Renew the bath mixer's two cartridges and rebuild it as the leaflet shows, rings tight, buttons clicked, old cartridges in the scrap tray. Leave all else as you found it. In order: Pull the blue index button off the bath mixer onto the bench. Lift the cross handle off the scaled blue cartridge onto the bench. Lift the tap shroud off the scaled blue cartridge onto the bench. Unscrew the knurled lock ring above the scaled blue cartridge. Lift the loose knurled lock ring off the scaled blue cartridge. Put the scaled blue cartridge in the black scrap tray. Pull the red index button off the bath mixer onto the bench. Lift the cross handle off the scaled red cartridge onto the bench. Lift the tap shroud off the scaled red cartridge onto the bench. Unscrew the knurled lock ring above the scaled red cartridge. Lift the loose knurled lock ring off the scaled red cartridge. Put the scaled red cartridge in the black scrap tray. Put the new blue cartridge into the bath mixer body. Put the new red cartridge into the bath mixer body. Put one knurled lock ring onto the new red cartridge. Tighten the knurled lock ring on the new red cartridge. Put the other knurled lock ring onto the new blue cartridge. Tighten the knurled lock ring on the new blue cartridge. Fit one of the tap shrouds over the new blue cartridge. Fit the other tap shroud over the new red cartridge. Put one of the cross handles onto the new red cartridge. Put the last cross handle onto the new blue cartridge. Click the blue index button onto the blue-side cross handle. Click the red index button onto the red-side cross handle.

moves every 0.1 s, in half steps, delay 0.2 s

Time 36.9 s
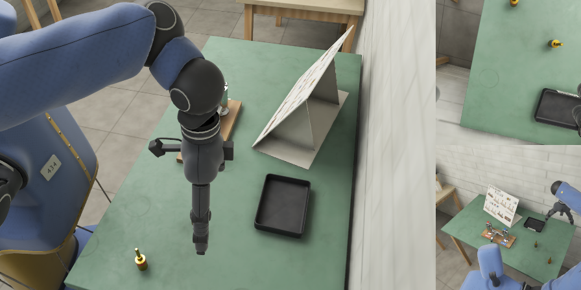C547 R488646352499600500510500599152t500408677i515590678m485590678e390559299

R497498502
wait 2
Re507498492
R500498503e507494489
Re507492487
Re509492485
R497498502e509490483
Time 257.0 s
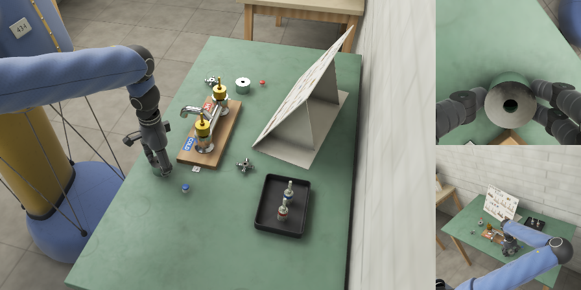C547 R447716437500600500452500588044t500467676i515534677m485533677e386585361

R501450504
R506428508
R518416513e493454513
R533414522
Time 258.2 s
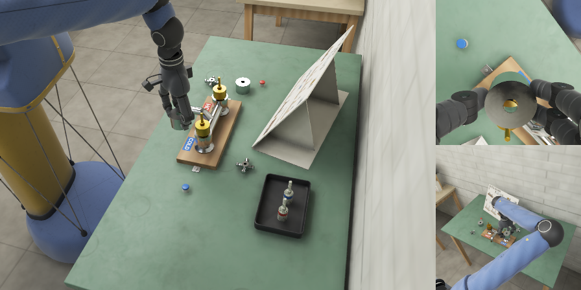C547 R469674449500600500452499588043t500467676i515533678m485533677e393559379

R541488526
R520512512
R505518503
R500508503
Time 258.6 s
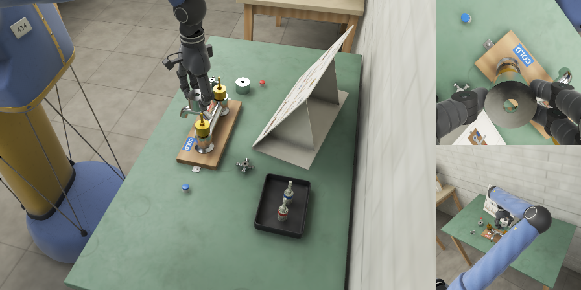C547 R480669456499600500453500588043t500467676i515533678m485533677e399554388

hold
hold
hold
hold
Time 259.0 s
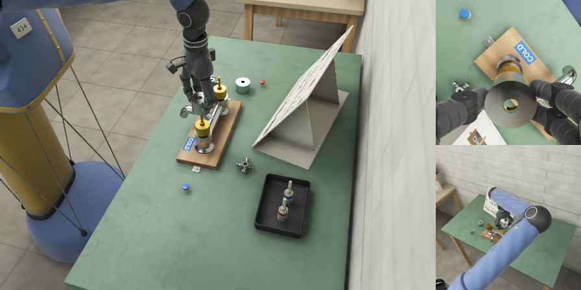C547 R480671456500600500452500588043t500467676i515533678m485533677e400555388

R498512501
R497528500
R497544500
R498556501
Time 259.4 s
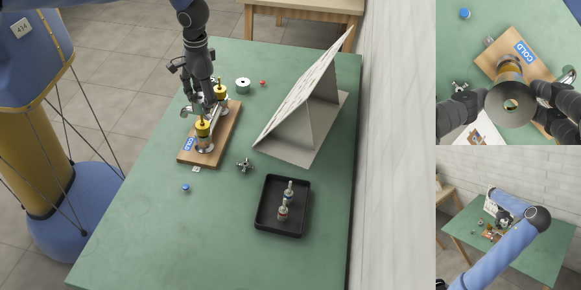C547 R480673456500600500452500588043t500467676i515533678m485533677e401557387

R498562504e520534497
R498558504
R497548502
R496536501
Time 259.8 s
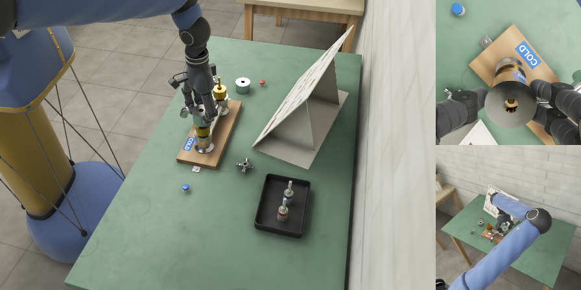C547 R480686456499600500453500588043t500467676i515533678m485533677e405564387

R498526501
R500518503
R498508504
hold
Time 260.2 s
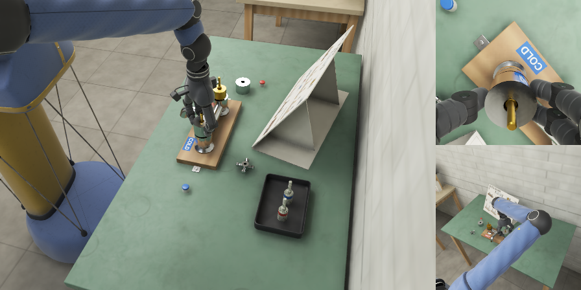C547 R480695455500600500453500588043t500467676i515533678m485533677e407568386

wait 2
R498500501t500514496i500489498m500490498
Rt500499500i500499500m500499500
R498500501499498498500t500498500i500501500m500501500
R498498501t500498500i500502500m500502500
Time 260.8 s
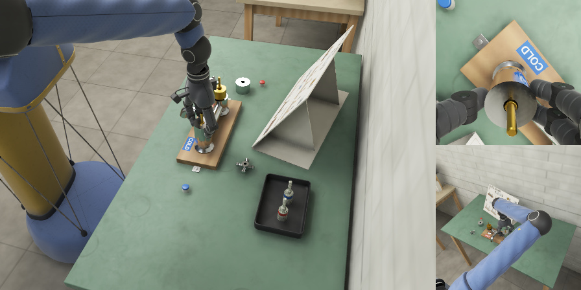C547 R480695456500600500452500588045t500466676i515534678m485533678e407568386

R498480501t500497500i500503500m500503500
R498458504t500493500i500507500m500507500e491478505
R499436508t500493500i500507500m500508500e487466510
R505422519i500504500m500505500e491464515
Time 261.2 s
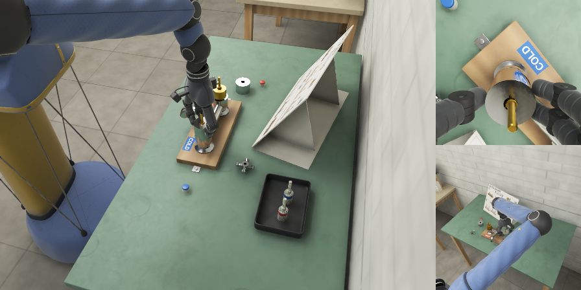C547 R480691455500600500452500588054t500462676i515538678m485537678e406566386

R519430546e513468536
R530448573e537476560
R538466593e550486573
R543478599e555494576
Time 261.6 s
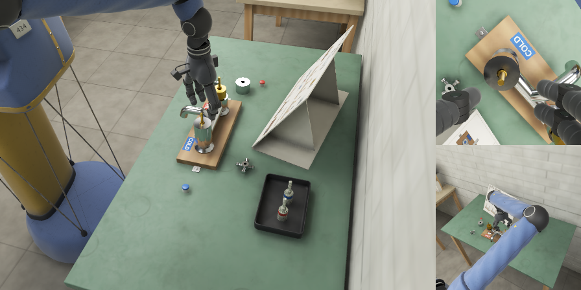C547 R484677465501600500452500588062t500457676i515542678m485542678e408558394

R541488600e557502578
R540496598e555506579
R540502598e555512582
R541506600e553516583
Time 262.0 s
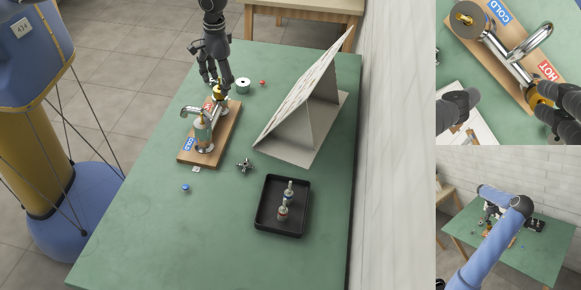C547 R494675486500600499452500588062t500457676i515542678m485542678e420556412

R541514600e552524584
R540522598502502499500e549528584
R538530595
R538538593
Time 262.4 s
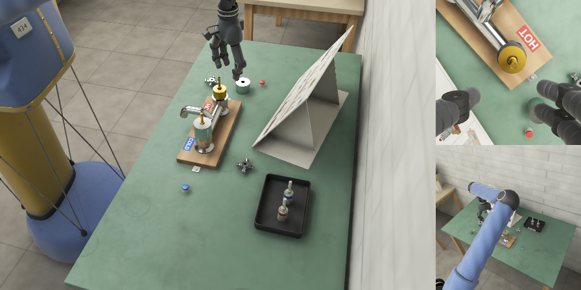C547 R503678508500600500452500588062t500457676i515542678m485542678e431560432

R536548587
R532560579
R524572563e536556561
R518578545e529554546
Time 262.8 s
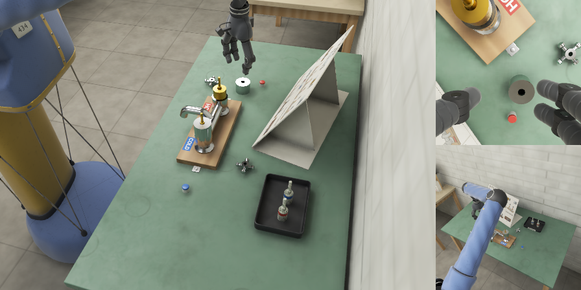C547 R512689527499600500453500588062t500457676i515542678m485542678e441570450

R509564524
R502544509
R498520501
hold
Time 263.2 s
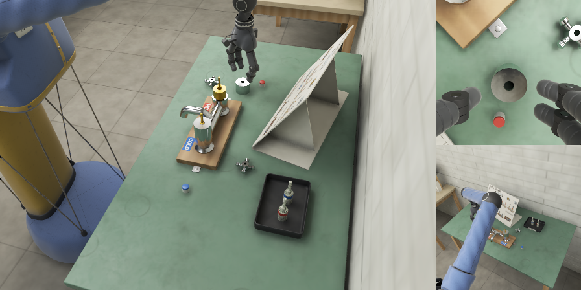C547 R515703533500600500453500588062t500457676i515542678m485542678e445579457

R497498502
hold
hold
hold
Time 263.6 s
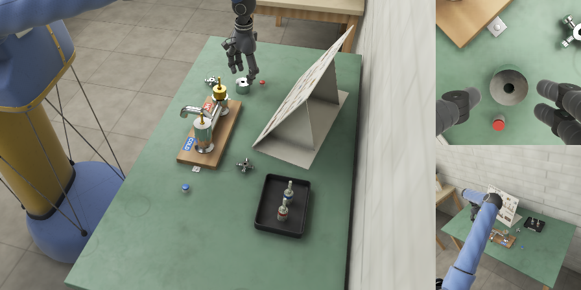C547 R515704533500600500453500588062t500457676i515542678m485542678e446579457

R498512501
R499528498
R499540498
R498542501
R497536502
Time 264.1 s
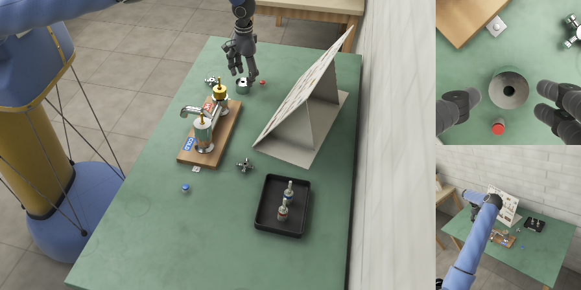C547 R515709533500600500452500588062t500457676i515542678m485542678e447583456

R498524501
R498510501
hold
hold
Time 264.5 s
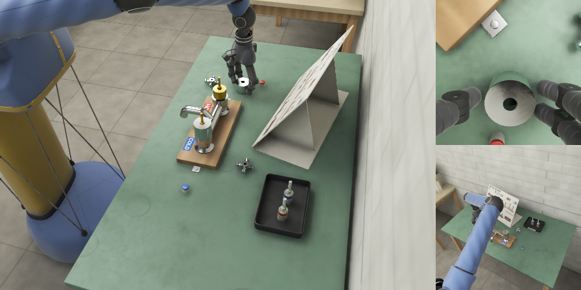C547 R515716533500600500453500588062t500457676i515542678m485542678e448587456

hold
Rt500508500i500492500m500492500
Rt500511500i500489500m500488500
Rt500502500i500499500m500498500
Rt500510498i500492499m500493499
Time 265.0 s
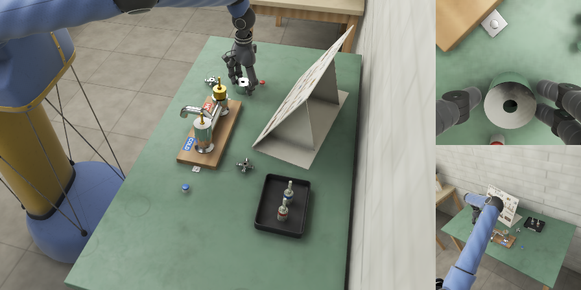C547 R515716533500600500453500588054t500461676i515538678m485538678e448587456

Rt500519494i500485496m500486496
Rt500527491i500479494m500479494
R498488501
R498472501t500525492i500479495m500479495e497484505
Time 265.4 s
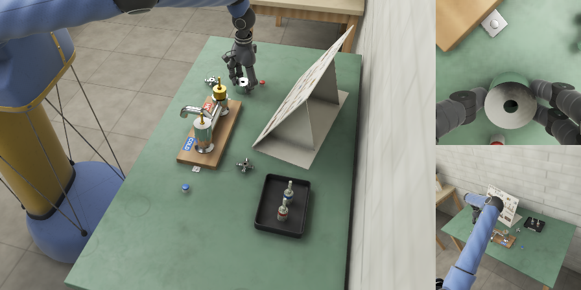C547 R515716533500600500453500588044t500467675i515534677m485533677e448587456

R493450495
R486430483
R479418471i500479494
R474414462
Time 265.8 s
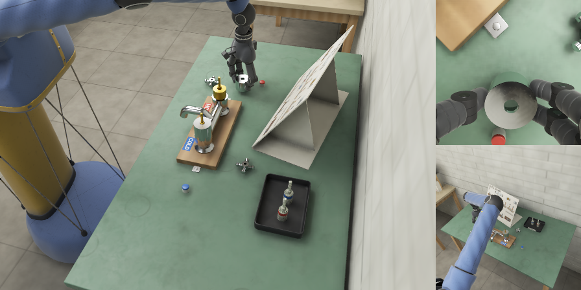C547 R514709531501600500453500588043t500467675i515533678m485533678e445580453

R470416455e470446455
R467418452e467444455
R466420451e464448452
R465422446
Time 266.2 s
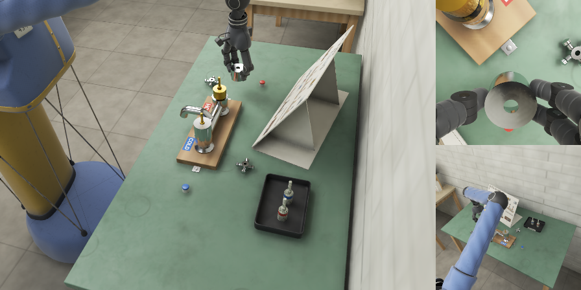C547 R508691522501600500453500588043t500467675i515533678m485533678e438567442

R462426443
R461430441
R461442441
R464460445
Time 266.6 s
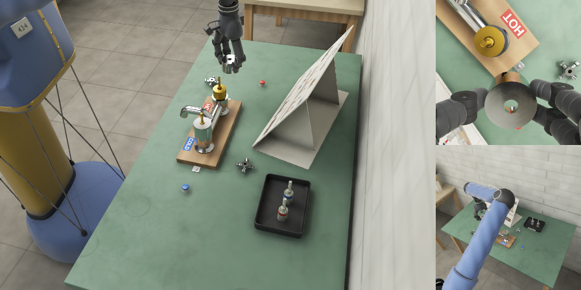C547 R500675510501600500453500588043t500467675i515533678m485533678e428557428

R472486461e478490466
R485512481
R495518497
hold
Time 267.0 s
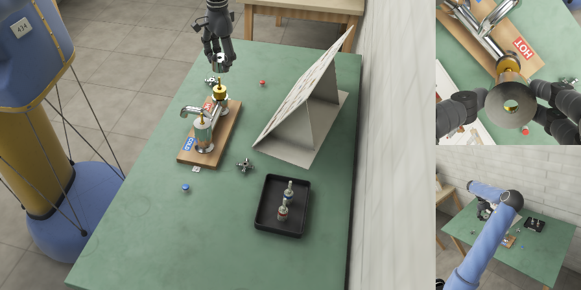C547 R494669499501600501452500588043t500467675i515533678m485533678e423554420

R498498501498500501500
R496496501
hold
hold
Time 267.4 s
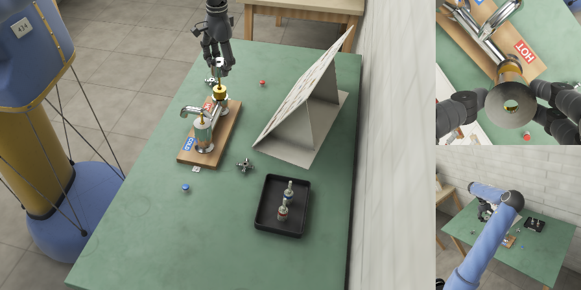C547 R493671499500600500453500588043t500467675i515533678m485533678e423555420

R500512503
R500528503
R500546503
R500556503
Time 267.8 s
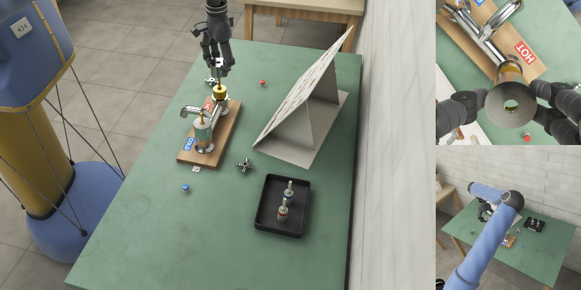C547 R493673498500600500453500588043t500467675i515533678m485533678e424557420

R497560502e518536496
R497558502e517534499
R497548502
R498538504
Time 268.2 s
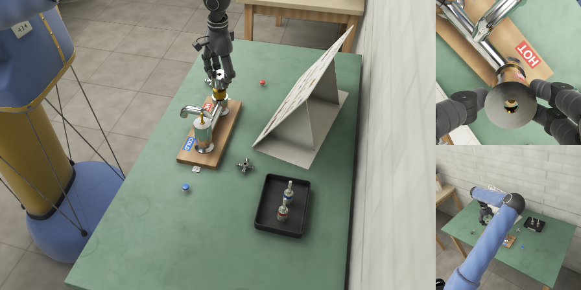C547 R493686498499600500453500588043t500467675i515533678m485533678e428564420

R498526504
R498518501
R498508501
hold
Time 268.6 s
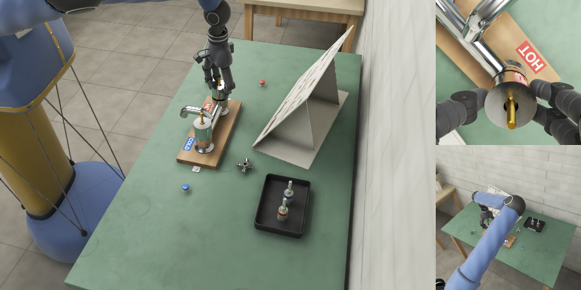C547 R493694499500600500452500588043t500467675i515533678m485533678e430569420

hold
hold
Rt500513497i500489498m500490498
Rt500499500i500499500m500499500
R498500501500498500500t500499500i500501500m500501500
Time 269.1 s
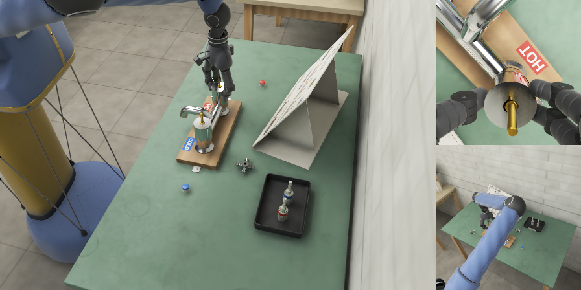C547 R493695499500600500452500588043t500467676i515533678m485533678e430569419

R498498501t500498500i500503500m500503500
R498482501t500497500i500504500m500504500
R498460504t500495500i500505500m500506500
R498434504t500495500i500504500e485464504
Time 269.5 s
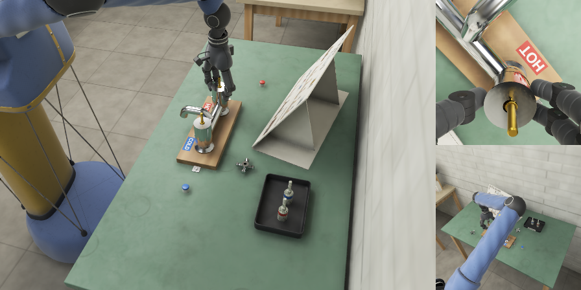C547 R493695498500600500452500588049t500464676i515536678m485535678e430568419

R498418507e481454508
R493416523e485458517
R491432543500498500500e495468529
R487470567e512486544
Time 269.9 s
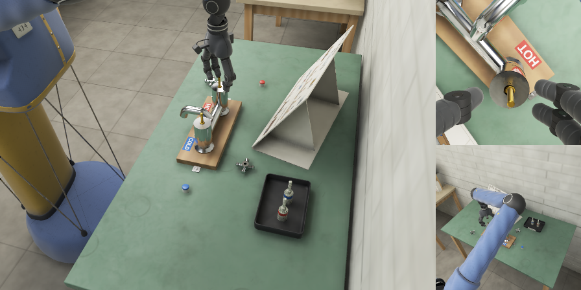C547 R493680499500600500452500588059t500459676i515540678m485540678e426559421

R483506585
R483534591
R483548585500498500500
R482556581
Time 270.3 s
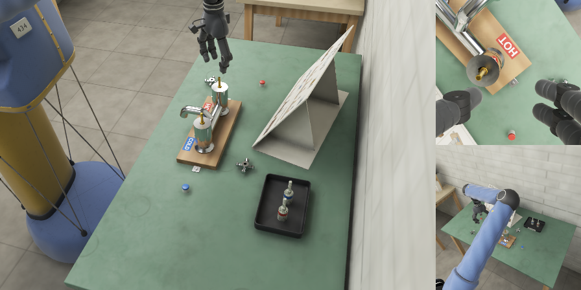C547 R490676515500600500451500587059t500459676i515540678m485540678e430559432

R483560578e536540555
R482566573e535542557
R485568571
R486570562502498499500
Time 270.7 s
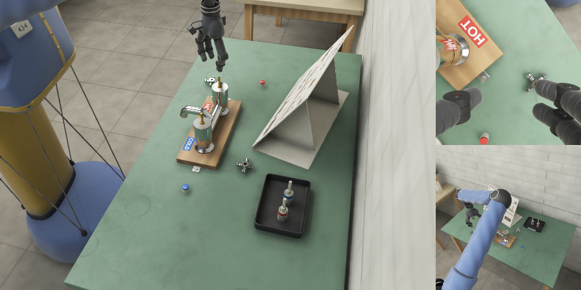C547 R487690532500600500450500587059t500459676i515540678m485540678e438567445

R488566553
R490552536
R494536518
R496516508
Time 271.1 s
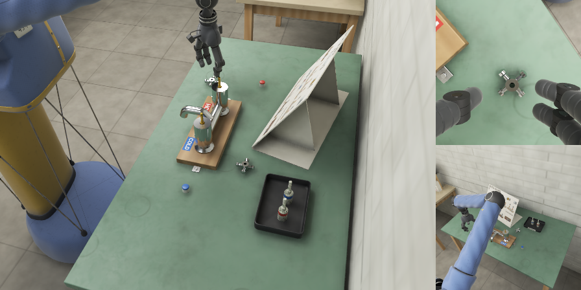C547 R485705544500600500449500586059t500459676i515540678m485540678e444577454

R498504504500500500500
hold
R498498501
R498500501t500503500i500496500m500496500
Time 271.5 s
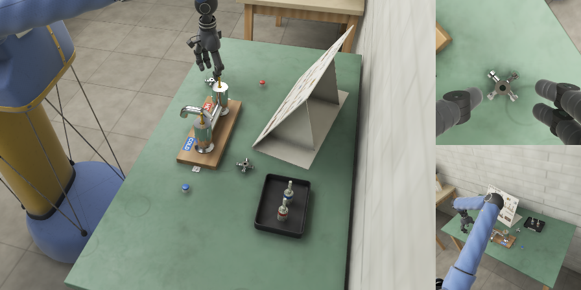C547 R484709546500600500449500586059t500459676i515540678m485540678e445579454

R497510500t500504500i500495500m500495500
R497520500e504512502
R498530501t500503500
R498532501t500510498i500492498m500492498
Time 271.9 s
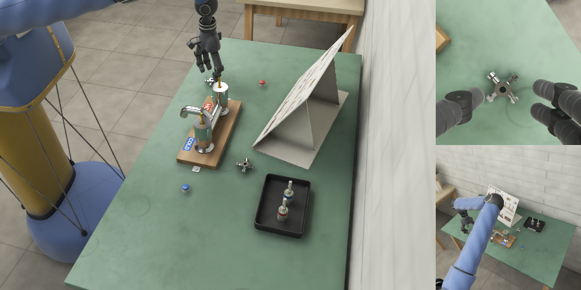C547 R484711545500600500449500586052t500462676i515536678m485536678e446580455

R498528501t500503500i500497500m500497500
R498518501t500498501i500501501m500501501
R498508501
hold
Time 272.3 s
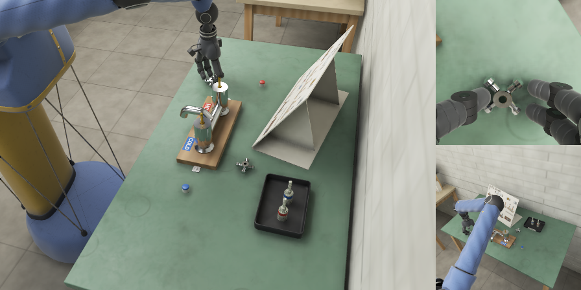C547 R484718545500600500449500586044t500466676i515532678m485533678e447584455

Rm500501500
Ri500501500
Rt500504500i500495500m500495500
Rt500511500i500489500m500489500
Rt500503499i500497499m500497499
Rt500507498i500494498m500494498
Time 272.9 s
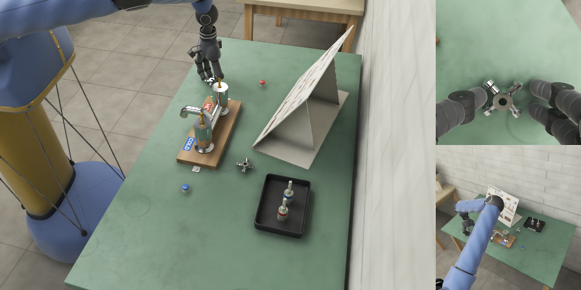C547 R484718545500600500449500586044t500466677i515532678m485532678e447585455

Rt500510497i500492498m500492498
hold
R498496504
R500482503i500493498
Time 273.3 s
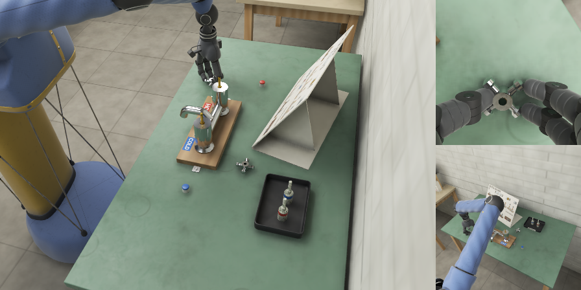C547 R484718545500600500449500586031t500473675i515526678m485526677e447585455

R499462498t500508498
R500438487e486460486
R503422475i500493498m500494498e480452475
R506414459500502500500e474450462
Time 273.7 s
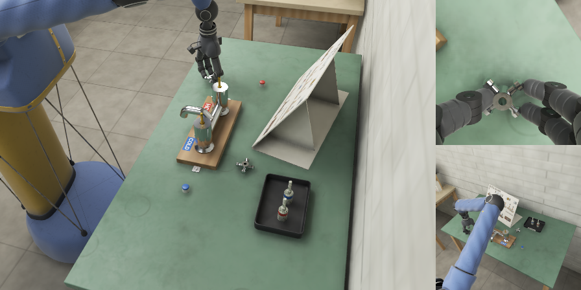C547 R485711544500600500449500586031t500473676i515526678m485526678e445579453

R509416447e471452454
R510420438e469454451
R512426434498502501500e469458451
R512430432e469462451
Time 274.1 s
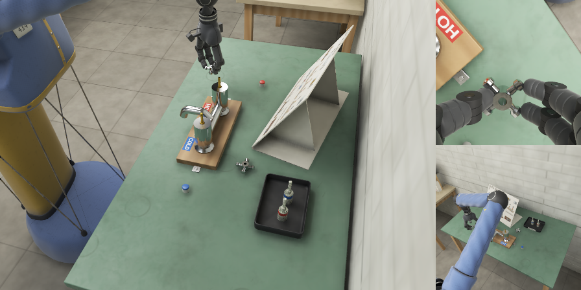C547 R486693532500600501450500587030t500473676i515526678m485526677e438567442

R512434429498502501500e467466449
R513438423500504500500e465468449
R513444420
R513456423497502500500
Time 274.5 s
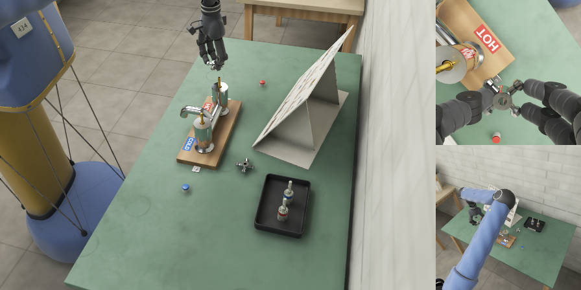C547 R489678516500600501452499588030t500473676i515526678m485526677e430559430

R512474432
R508498458498502501500
R503516482
R500516497
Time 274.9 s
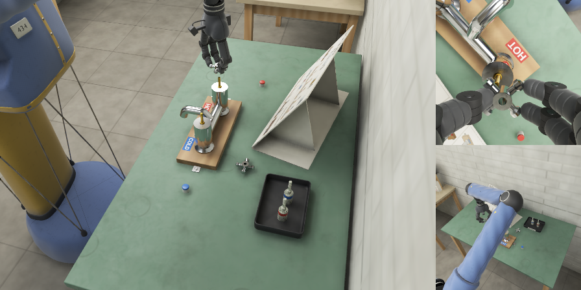C547 R492673501500600501453499588030t500473676i515526678m485526677e424556421

hold
hold
hold
hold
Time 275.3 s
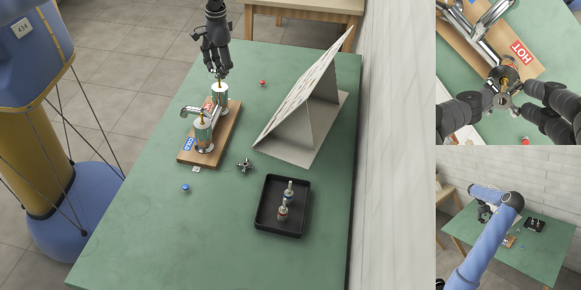C547 R492675501500600500454500589030t500473676i515526678m485526677e425558420

hold
R497504502500498500500
R497510502499494498500
R498514501
R498518504500498500500
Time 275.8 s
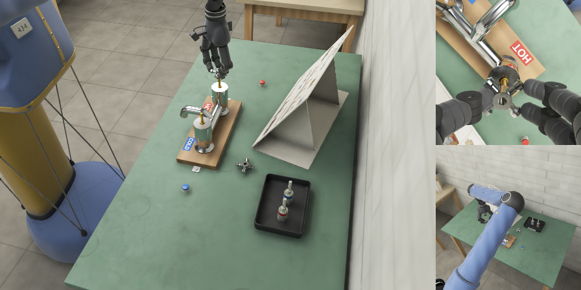C547 R492676500500600500452500588030t500473676i515526678m485526677e425558420

R498526504e510516500
R500532503e511518501
R498530501
R497524502
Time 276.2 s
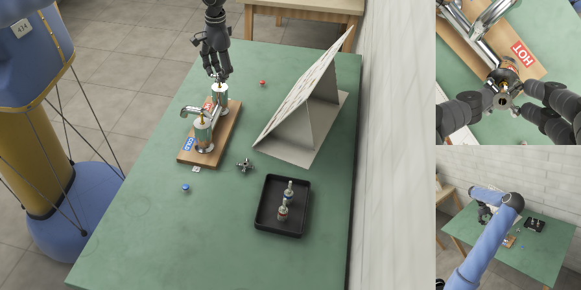C547 R492682500500600500451500587030t500473676i515526678m485526677e427561421

R498512504
hold
hold
R498500501t500506499i500495499m500495499
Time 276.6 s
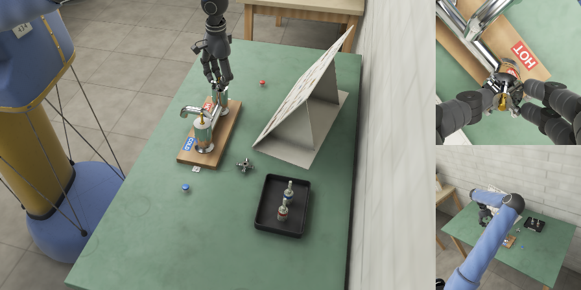C547 R492686501500600500451500587030t500473676i515526677m485526677e428563420

R498500501500502500500t500502500i500498500m500498500
Rt500499500i500501500m500501500
R500498503500502500500t500498500i500502500m500502500
R500484503t500497500i500503500m500503500
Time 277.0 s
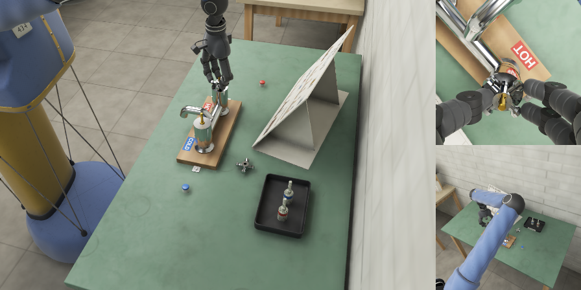C547 R492686501500600500452500588031t500472676i515526678m485526678e428563420

R498466501t500496500i500504500m500504500
R497444500t500493500i500506500m500506500
R499432493t500495500i500505500m500505500e479466496
R508448471m500504500e478474489
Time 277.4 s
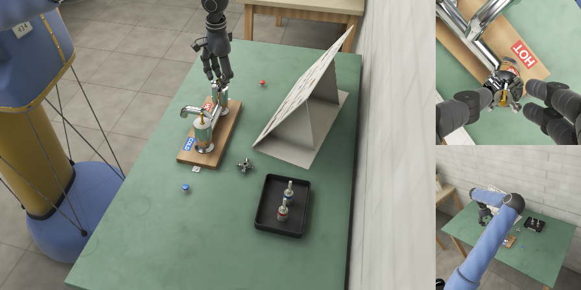C547 R492682500500600500452500588039t500468676i515530678m485530678e426560420

R515476445i500502500e483492475
R523506426e487510464
R525524416
R525536416500502500500t500499500
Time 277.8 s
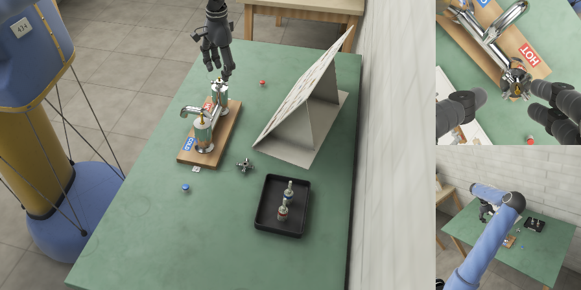C547 R495673491500600500452500588048t500464676i515535678m485535678e421557414

R523538420499502498500
R522542421e497530467
R520544423e498528471
R520550423
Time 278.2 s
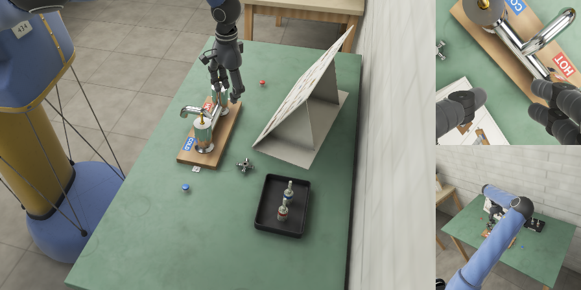C547 R501682472500600501453499588049t500464676i515535678m485535678e420563406

R521552424
R521552427499502498500
R520554428
R517552435e505558471
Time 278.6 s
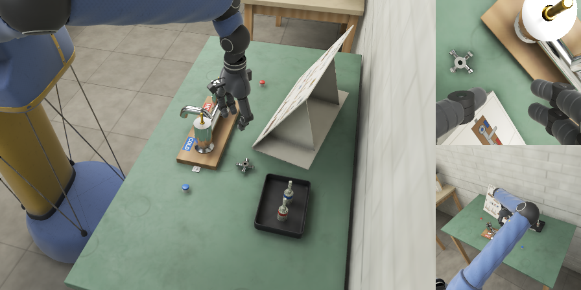C547 R506694455500600501453499588049t500463676i515535678m485535678e419570399

R515550442e505562471
R509542460e506546482
R505528478
R501512494
